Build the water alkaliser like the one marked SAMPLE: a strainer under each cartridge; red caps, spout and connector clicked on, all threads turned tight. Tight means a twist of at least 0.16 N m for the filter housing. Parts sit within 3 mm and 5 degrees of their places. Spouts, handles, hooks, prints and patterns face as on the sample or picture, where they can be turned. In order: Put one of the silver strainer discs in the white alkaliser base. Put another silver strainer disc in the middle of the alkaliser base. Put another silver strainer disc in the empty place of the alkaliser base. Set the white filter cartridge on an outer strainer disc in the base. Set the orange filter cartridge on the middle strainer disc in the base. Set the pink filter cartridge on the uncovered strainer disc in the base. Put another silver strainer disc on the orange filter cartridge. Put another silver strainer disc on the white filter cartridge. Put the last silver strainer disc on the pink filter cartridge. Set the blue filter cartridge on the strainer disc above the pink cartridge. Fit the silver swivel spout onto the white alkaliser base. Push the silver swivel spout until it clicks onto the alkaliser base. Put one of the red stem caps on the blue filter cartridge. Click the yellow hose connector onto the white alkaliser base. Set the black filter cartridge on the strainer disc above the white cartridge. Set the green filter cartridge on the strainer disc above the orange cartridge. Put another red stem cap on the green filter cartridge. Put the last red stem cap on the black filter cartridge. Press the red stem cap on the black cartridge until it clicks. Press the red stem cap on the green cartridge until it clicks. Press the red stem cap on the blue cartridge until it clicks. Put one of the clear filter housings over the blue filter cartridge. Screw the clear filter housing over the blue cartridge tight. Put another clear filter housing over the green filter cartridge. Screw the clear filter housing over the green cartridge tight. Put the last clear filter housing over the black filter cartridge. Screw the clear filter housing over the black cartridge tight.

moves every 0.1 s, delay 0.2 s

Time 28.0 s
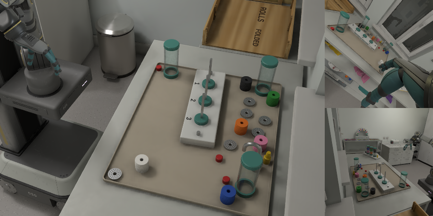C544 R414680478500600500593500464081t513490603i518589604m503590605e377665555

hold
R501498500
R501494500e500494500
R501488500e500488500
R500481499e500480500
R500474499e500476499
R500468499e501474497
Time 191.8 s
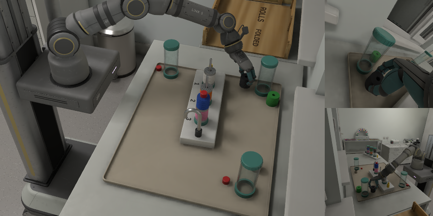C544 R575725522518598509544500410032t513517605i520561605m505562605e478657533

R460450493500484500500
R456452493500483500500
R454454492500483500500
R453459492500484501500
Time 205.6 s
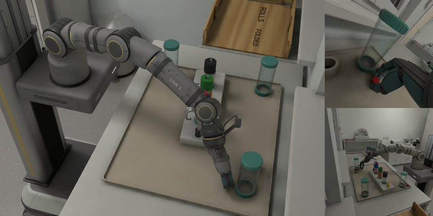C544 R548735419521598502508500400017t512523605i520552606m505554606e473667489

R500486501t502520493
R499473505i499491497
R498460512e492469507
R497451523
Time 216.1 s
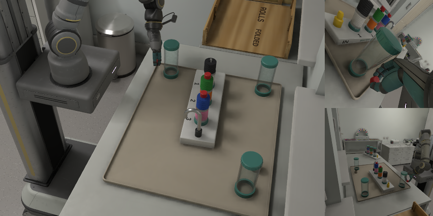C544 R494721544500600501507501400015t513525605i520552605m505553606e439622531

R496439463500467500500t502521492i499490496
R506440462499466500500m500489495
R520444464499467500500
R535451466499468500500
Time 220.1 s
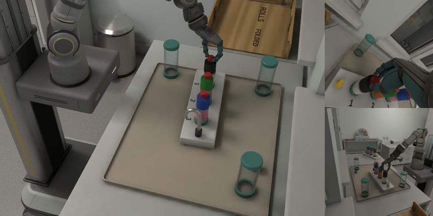C544 R542699518500600500582500442018t513523605i520553606m505554606e446624526

Rt500495500i500506500m500506499
Rt500496500
Rm500503500
Rt500499500m500501500
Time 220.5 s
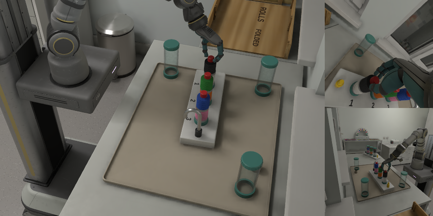C544 R542699518500600500582500442027t513519605i520559606m505560605e446624526

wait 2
R500496499
R500492499
R500486499
R500484500
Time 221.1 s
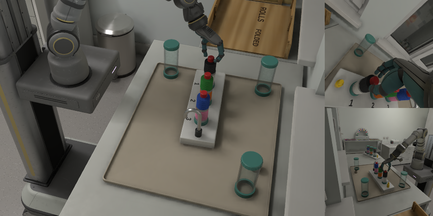C544 R542698518500600500582500442029t513518605i520560606m505560605e445623526

R500487499
hold
R500498499
hold
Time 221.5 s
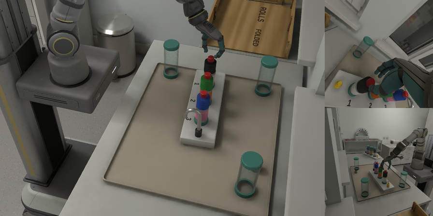C544 R542694518500600500582500442029t513518605i520560606m505560605e444623526

hold
Rt504502500i500504500
Rt524514498i501519499m501511503
Rt540531487i502538493m500532502
Rt540546473i502552479m499550493
Rt520553463i501542478m498553482
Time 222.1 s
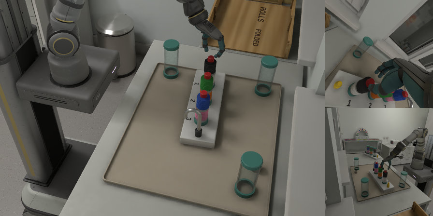C544 R542694518500600500582500442030t519521605i521565606m505562606e444623526

Rt498544467i500523484
Rt488528478i500509491m499517489
Rt494510492i499500500m500503497
Rt496497503i494482515m499481511
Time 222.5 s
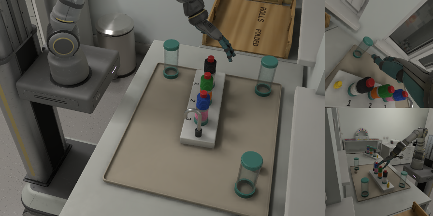C544 R542694518500600500582500442031t559574571i523616586m504619595e444623526

Rt494482510i492454524m499441511
Rt484470510i493432520m501419483
Rt474461502i497441508m502435464
Rt475466495i499464499m502467460
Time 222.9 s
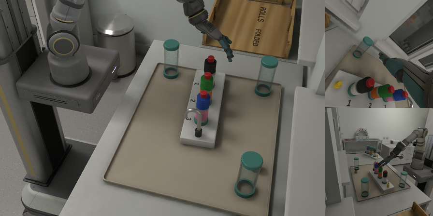C544 R542694518500600500582500442010t549581568i518603597m503603603e444623526

Rt482478495m501492478
Rt492490498i500496499
Rt496498498i500498499
R500497499500501498500t499499499
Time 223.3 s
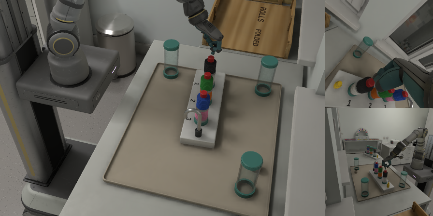C544 R542694518500600500582500442000t521539570i514543605m505537564e444623526

R499492500499502496500t499499499i500498499
R498488499499503493500t498499499i500498500
R498486499498503492500i500497499
R498490498497503491500i500498500
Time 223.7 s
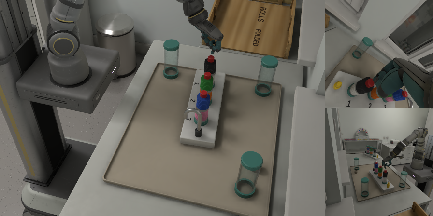C544 R542693518502600500581499442000t519538568i514541604m505537563e443623526

R497499498497503491500i500501500
R497507499497503490500i500501500
R497513499497504490500i500501501
R498515499497503492500
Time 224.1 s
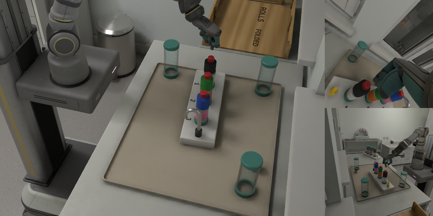C544 R541690517511599497578489439000t518538568i515539604m505536563e440621526

R499514500498502495500
R500513500
R500512500
R500511499
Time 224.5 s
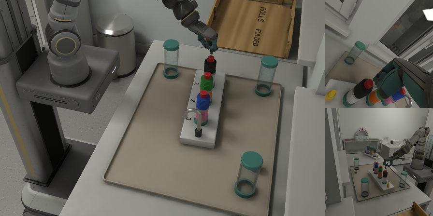C544 R541695517521598493575480437000t518538568i515540605m505536563e439621527

R500511499
R500512499
R500515499
R500516499
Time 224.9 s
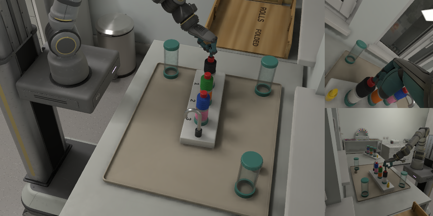C544 R541697517522597493574479437000t518538568i515540604m505536563e440621528

Ri500499500
hold
R500515499
R500515499
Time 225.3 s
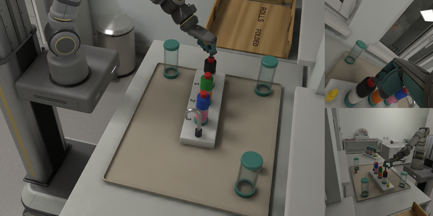C544 R541697517523597493574478437000t518538568i515541605m505536563e440621528

Ri499500500
R500514499
R500511499
R500507499
R500502499
R500496499i500499500
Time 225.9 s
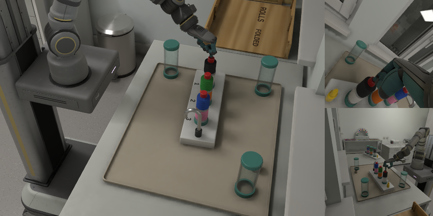C544 R541697518523597493574478437000t518537568i514541605m505536563e440622528

R500490499
R500485499
R500487499
hold
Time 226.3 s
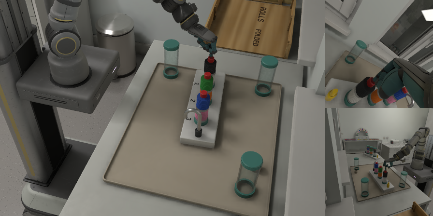C544 R541696517521597493575479437000t518537568i514540605m505536563e440621527

hold
hold
hold
R499494495
R498488488500501500500
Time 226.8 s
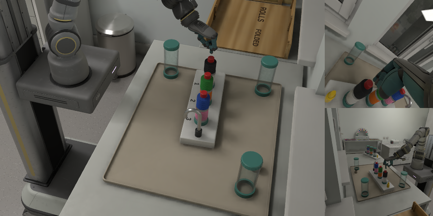C544 R541693517521598493575480437000t518537568i514540604m505536563e438621527

R495486475500503500500
R493489463500504500500
R491497453500505500500
R490504450501505500500
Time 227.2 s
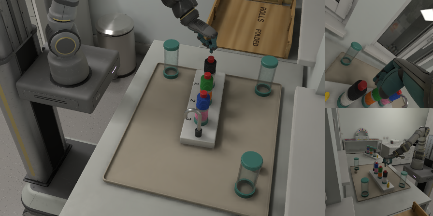C544 R540690511521598493573479435000t518537568i514540604m505536563e436620525

R491511457500505500500
R493516469500504500500
R496517483
R499515492
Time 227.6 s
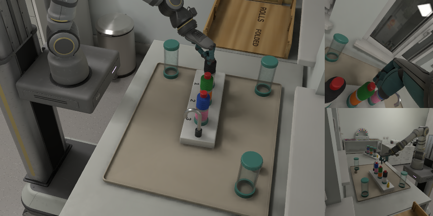C544 R537692497521598492570480431000t518537568i514540604m505536563e436620523

R500513497
R500511500
R500510500
R500510500
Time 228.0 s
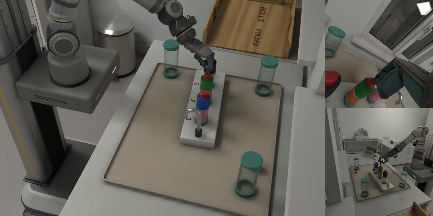C544 R537697495520598492569480431000t518537568i514540604m505536563e438620523

R500513499
R500516499
R500515500
hold
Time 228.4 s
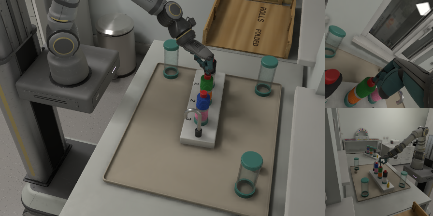C544 R537697495522597491569479431000t518537568i514540605m505536563e438621523

hold
hold
R500511499
R500507499
R500502499
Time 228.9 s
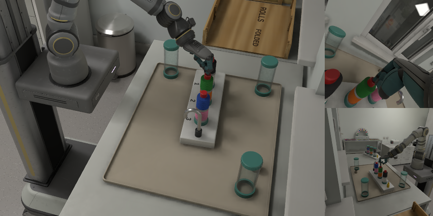C544 R536697495522597491569478431000t518537568i514541605m505536563e438621524

R500496499
R500490499
R500485499
R500487500
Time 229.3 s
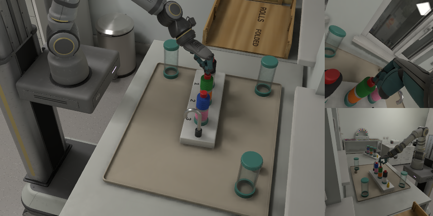C544 R536697495521597491569479431000t518537568i514540605m505536563e437621523

R501492500
hold
hold
R500500499
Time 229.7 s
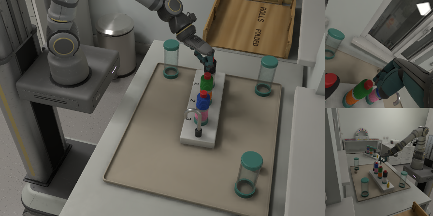C544 R536693495521597492569479431000t518537568i514540605m505536563e436620523

hold
R499497497500501500500
R498492493500503500500
R496488482500507500500
R494488469500512500500
R492493458500514500500
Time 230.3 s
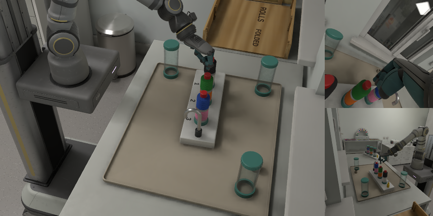C544 R536691493520598491567479429000t518537568i514540605m505536563e436620522

R490500451500512500500
R490508454
R492514463500504500500
R495517477
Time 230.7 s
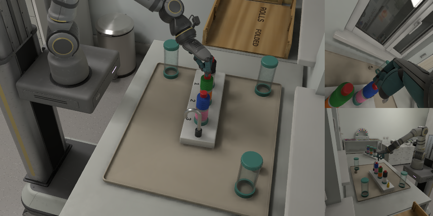C544 R533690479519598488557480420000t518537568i514540605m505536563e437620521

R498516488
R499514495
R499512499
R500511500
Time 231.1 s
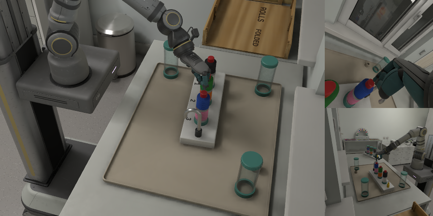C544 R532695473519598488555480419000t518537568i514540605m505536563e440621520

R500511500
R500512500
R500516500
R500517500
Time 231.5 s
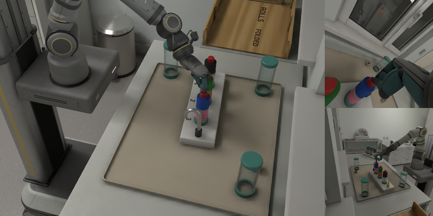C544 R532697473520597488555479419000t518537568i514540605m505536563e440621521

hold
hold
hold
R501517499
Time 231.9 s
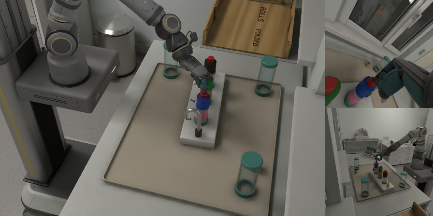C544 R532697473521597487555478420000t518537568i514541605m505536563e441621521

R501519499e509504505
hold
Ri500499500
hold
hold
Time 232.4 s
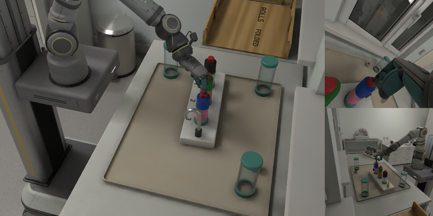C544 R532698473521597487555478420000t518537568i514541605m505536563e441622522

hold
R501514500i500501500
R501508500
R501502500
R500496500
R500490500
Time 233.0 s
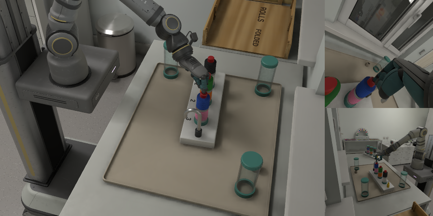C544 R532698473520597487555478419000t518537568i515540604m505536563e441622522

R500485500
R500487500i500501500
hold
R501497500
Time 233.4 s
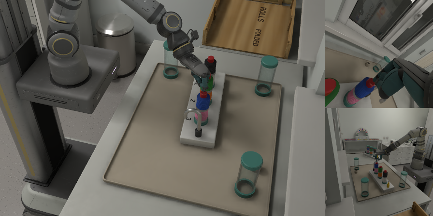C544 R532695473519597488555479419000t518537568i515539604m505536563e439621521

hold
hold
hold
R500499499
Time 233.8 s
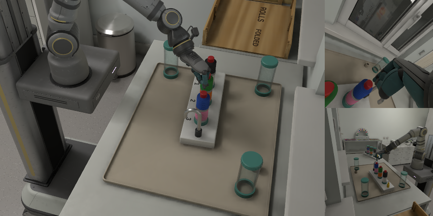C544 R532693473519598488555480419000t518537568i515538604m505536563e439621521

R500493499e500492500
R500484499e500484500
R500475500e499476500
R500468500e497473500
R500469500e498473500
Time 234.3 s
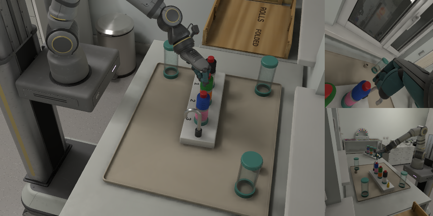C544 R532690473519598488555480419000t518537568i515538604m505536563e439619521

R500471499e499473500
R500474499e500473500
R500474499e501473500
R500474500e501473500
